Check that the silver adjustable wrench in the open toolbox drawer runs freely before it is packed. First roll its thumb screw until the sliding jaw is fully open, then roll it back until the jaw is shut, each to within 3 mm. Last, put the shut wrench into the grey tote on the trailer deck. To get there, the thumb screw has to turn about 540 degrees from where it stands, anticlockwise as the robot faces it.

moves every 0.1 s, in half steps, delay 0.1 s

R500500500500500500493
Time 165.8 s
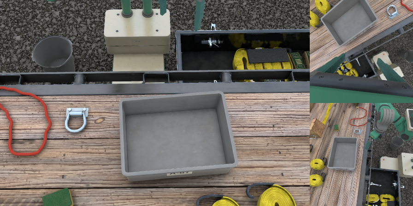C562 R520724446502599484420511559128e427682448

R504504503500496500500
R507510507498490500500
R514520514498484500500
R524530519496476501500
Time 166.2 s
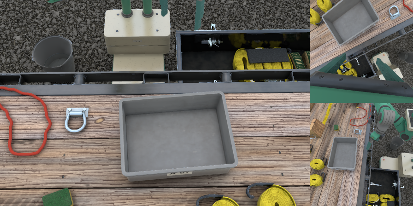C562 R521725447503598483417512555121e427682447

R529538524494470501500
R530542528496466501491
R530542528496464501500e528528472
R532542529494464501500e530530472
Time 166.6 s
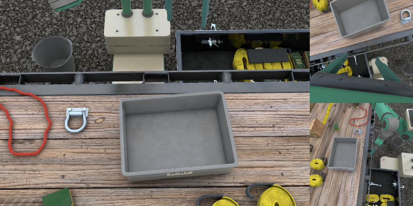C562 R528734453506598480407512534112e431686443

R532542529494466501500
R532542529496466501500
R532544529496464501500
R532544529496464499491
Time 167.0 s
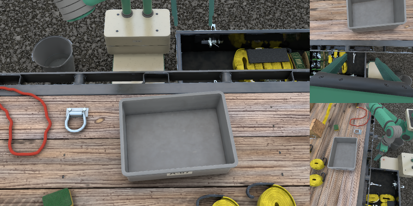C562 R534744459510597478401512507112e439691437

R532542531496464499500
R532542531496464501500e542530478
R534542531494464501500e543528478
R532542529494466501500e541528481
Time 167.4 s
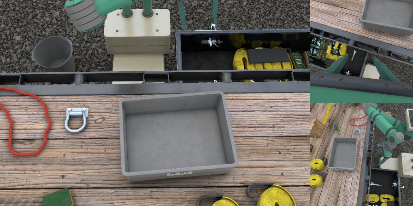C562 R542753466516596478403511479103e447697432

R532542529494466501500
R532544529496464501491
R530544528496464501500
R531542526496464499500
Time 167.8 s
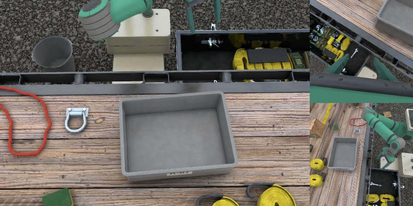C562 R549763473520596478412508453094e457703429

R533542527494464499500
R531544525494466501500
R531544525496466501500
R529542522496464501490
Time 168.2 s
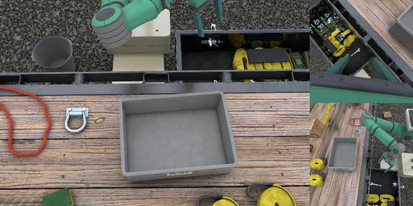C562 R556773478525595480428505431094e466709426

R529542522494464501500
R529544522494466499500
R529544520496464499500
R530544518496464501500
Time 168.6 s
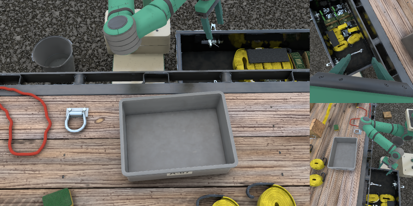C562 R562783484530594484449501414084e473716425

R528544516494466503500
R528548518493468507493
R528550516492468511500
R530552514492468513500
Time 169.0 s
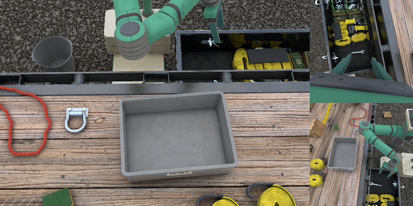C562 R568793487529595487474495404077e481722425

R529552512492468513500
R529552512490468513493
R527552510490468513500
R529552508492468513500
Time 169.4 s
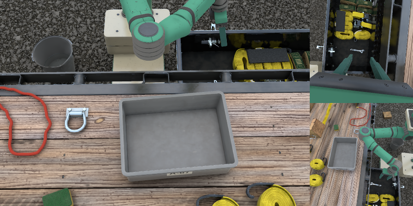C562 R575805490522597487499486401070e494726427

R527552506492470513500
R526554504490470513493
R526554502490468513500
R528552502490468513500
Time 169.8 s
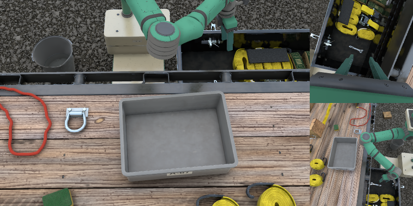C562 R581817492516598484525481405063e506729430

R526552500492468515500
R526552500492468515493
R525552497490468513500
R525550497490468511500
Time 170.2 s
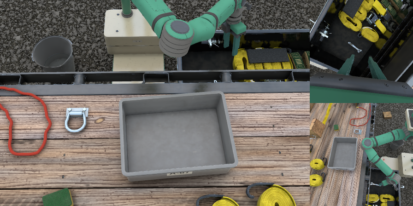C562 R587829492509598480549479416056e517733435

R521550497492470513500
R518550499490470513490
R516548498490468513500
R517546496490468513500
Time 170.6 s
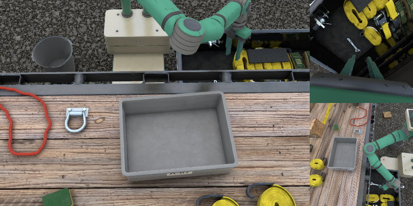C562 R591840491505597475570479432046e527737440

R515546496492468513500
R512546498492468513500
R510550497490470513500
R510554497490470513500
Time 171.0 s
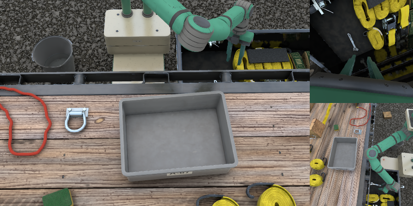C562 R594851491501595469586483453046e535740446

R506570497492474515500
R501592496494480515500
R493604495494482515500
R481604493494480515500
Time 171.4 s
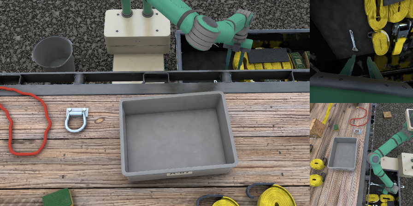C562 R595868490496593463595492470046e543749453

R471602494494480515500
R463600493494480515500
R463594493494482515500
R467584493496484514500e491574521
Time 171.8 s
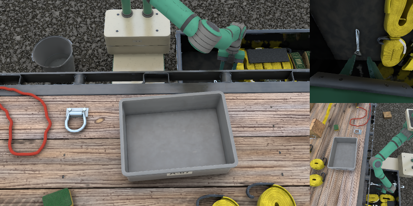C562 R588891488491590457599503485046e547763461

R472566496496486512500e480572511
R480544497497490508500e488546510
R490522499
R496508499500498500500
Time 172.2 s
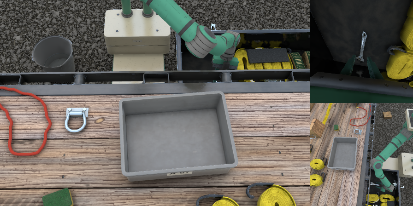C562 R583904487488588454599511494046e545776465

hold
hold
R499514490500500498500
R497530479499500496500e475530492
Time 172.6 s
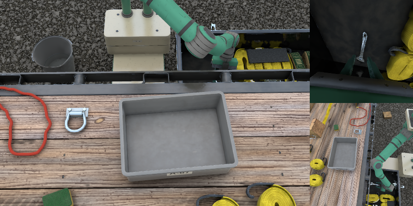C562 R583905487488588454599510494046e545777465

R494544471499502494500e459550488
R492552469499502492484e463544491
R494546473
R496534483
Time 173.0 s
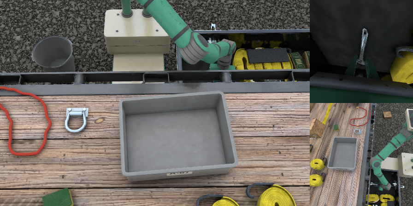C562 R582915480492588453600506493030e538785463

R499516492
R498504498
hold
R500500500500500500470
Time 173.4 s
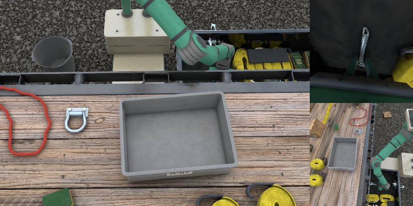C562 R581918479492588453600505493030e537788464

hold
hold
hold
hold
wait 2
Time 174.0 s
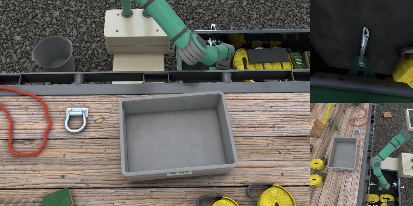C562 R581918479492588453600505493017e537788464

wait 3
R499482506
R500464512
R502440516
R501418522500500500500
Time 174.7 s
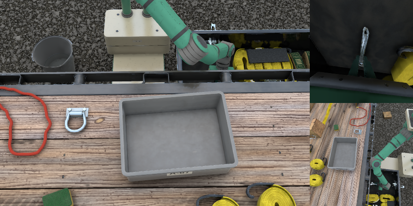C562 R581914480492588453600505494017e537785463

R500404528
R500398530
R500398526502500498500
R501404520505502495500
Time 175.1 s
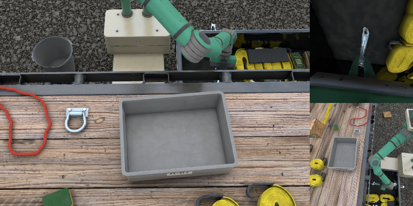C562 R581895486493588454600505494017e539773458

R504416515512504488500
R506426513521504479500e444460442
R507428509524504475500
R507424507524506475500
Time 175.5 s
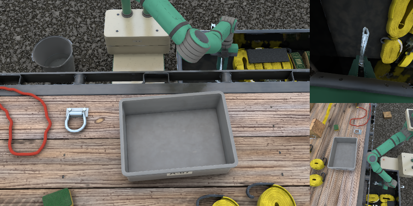C562 R582876490501593463600496492017e533762448

R505418505524506475500
R504412503524506473500
R500404500524504475500
R497396495521506477500
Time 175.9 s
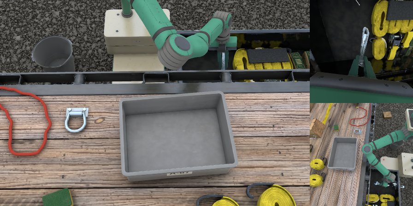C562 R583858491519596480596478485017e515753434

R491394489514510484500
R486394486507514491500
R484396484503516496500
R481396479500516498500
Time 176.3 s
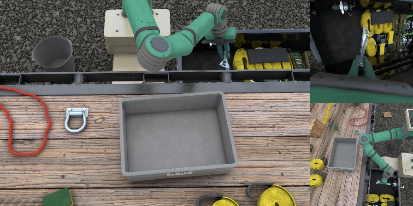C562 R581835489530595490592469475017e498742427

R481396477500514498500
R479396477500514498500
R479396477502514498500
R477398477502514498500
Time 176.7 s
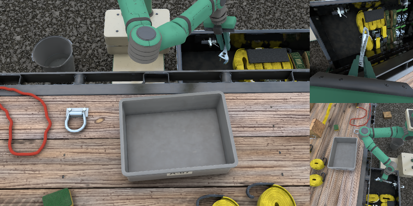C562 R577812485530594487588467465017e489727425

R472400472500514498500
R466402467500514498500
R459408462502514498500
R453414457502514498500
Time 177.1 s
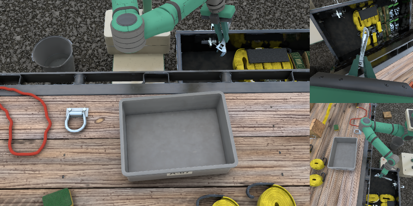C562 R571789478530594485583467455017e476713426

R446422450500514498500
R439432443500514498500
R432444438500516500500
R426452437499520504500
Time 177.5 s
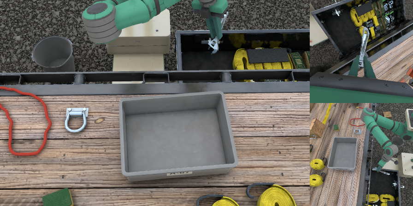C562 R559772467530594483577466446017e456705428

R420462436497520506500
R419472430497520504500
R417482426497518504500
R417488428497516504500
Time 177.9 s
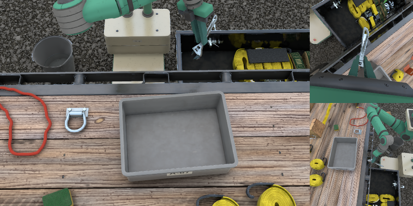C562 R542764453525594478569467435017e434702434

R417494428497516506500e419520533
R415498430497514504500
R415500432497514504500
R415500432497514504500
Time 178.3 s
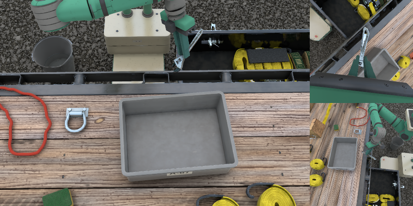C562 R524763436519595475562468428017e414707441

R417500430497514504500
R415500430497514504500
R415500430497514504500
R415500432497514504500
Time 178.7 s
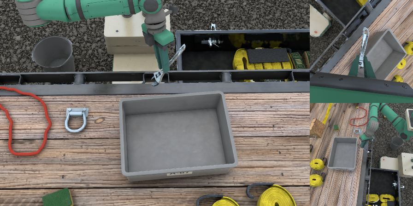C562 R505763421514595472555469423017e400712450

R417500432497514504500
R417500430497514504500
R415500430497514504500
R415500432497514504500
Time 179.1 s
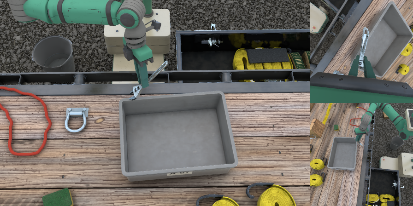C562 R487763405509595470548469418017e390715458

R417498432497514504500
R417498430497514504500
R415500430497514504500
R415502430497516506500
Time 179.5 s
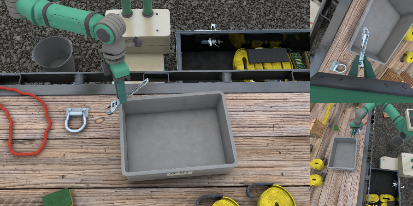C562 R468764389504595468539469413017e385717463

R417506430497520506500
R419510430497520504500e501512496
R425522431501514496500
R435536432504510488500
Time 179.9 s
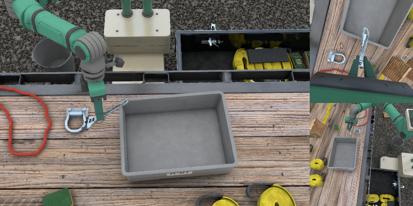C562 R450765374497595467528470409017e384718463

R452556439507506479500
R471570447508504473500
R485574460508504471500
R496568469508504473500
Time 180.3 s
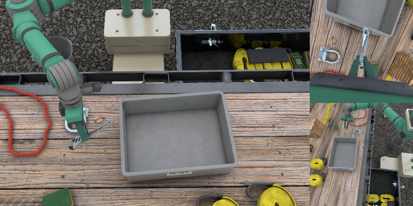C562 R438777360509596473519472406017e384730461

R497550479507504481500
R498532486504502488500
R499514494
hold
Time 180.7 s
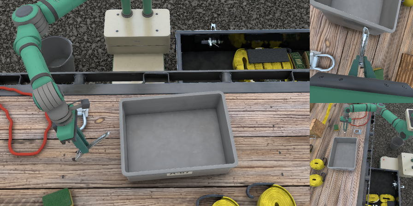C562 R437789355523595478513475404017e386740459

hold
hold
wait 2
R504496501
hold
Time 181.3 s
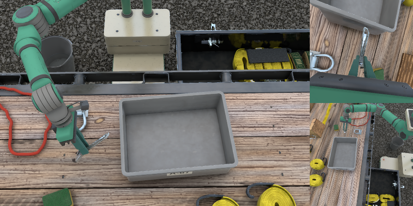C562 R437790355524595478513475404017e386741459

hold
hold
R502504502501500504500
R499508506503502510500
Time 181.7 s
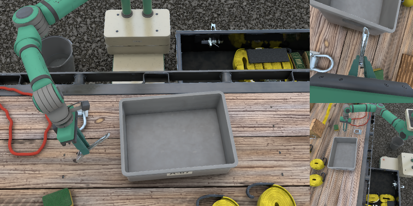C562 R438790354524595478513475404017e386741458

R503516506504502517500
R503522505505502523500
R505528505506504529500
R505530505507504533500
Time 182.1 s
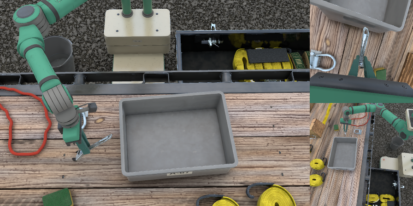C562 R438794356512597481514479403017e388738457

R503530506507504533500
R503528508508504531500
R503528510508504531500
R503528508507502533500
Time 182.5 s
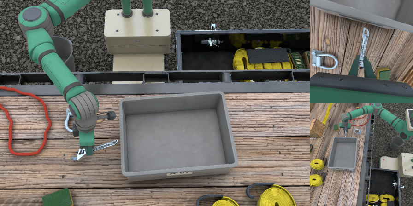C562 R439800357486598486515488402017e396733449

R501526508507502533500
R501524508508504531500e545502466
R501516508505504525500
R503512505503502519500
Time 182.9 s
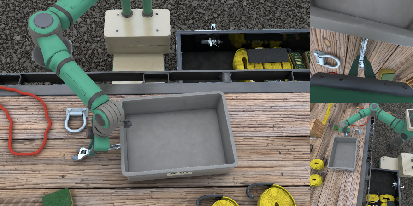C562 R439807359462592491515497401017e406731441

R504508503503502510500
R510510503501500504500
R514510504
R518510502
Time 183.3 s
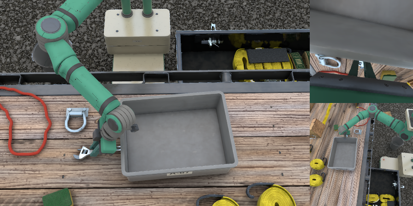C562 R440809360454588493514500401017e411732438

R514510500
R512510500
R512508500
hold
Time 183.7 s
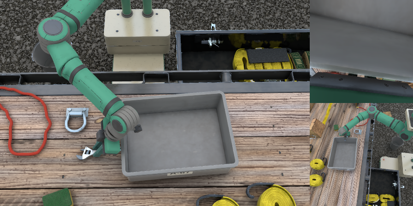C562 R442811360453588493514500401017e413733437

hold
R506506501500500498500
hold
R506504501
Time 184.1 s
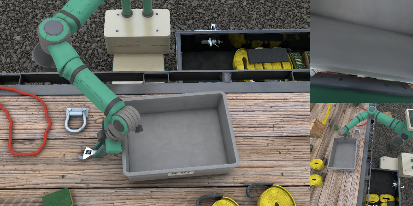C562 R443811360453588493514500401017e413733437

R504502501500500498523
hold
R500502500
R502500498
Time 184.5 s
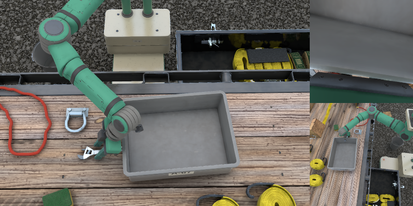C562 R443811361453588494514500401040e413733437

R502498498500500500530
R500484498
R498472500498502498500
R494474501495502491500
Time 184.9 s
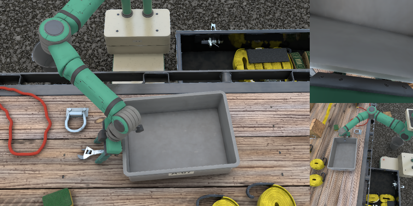C562 R444810360453588493514500401070e414732437

R490482501492504485500
R490490499489506476500
R492496497486506472500
R491498495484508471500
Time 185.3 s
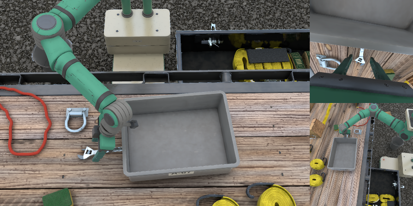C562 R442806360463592490511493401070e406731441

R493498495486508470500
R492496497486506470500
R490496497484506471500
R490496497484508469500
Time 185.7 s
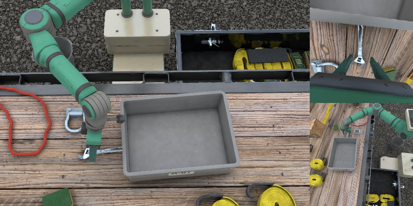C562 R441805359484597481503481402070e394736450

R488494496486508470500e455546550
R486496496486506472500
R488496496486506472500
R490494497486508470500
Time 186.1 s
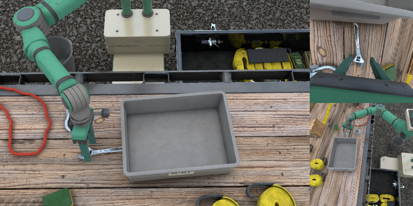C562 R438804358504595470492471405070e384745461

R491492495484508469500
R491492495485506474500
R492494497489504478500
R496496497492502485500
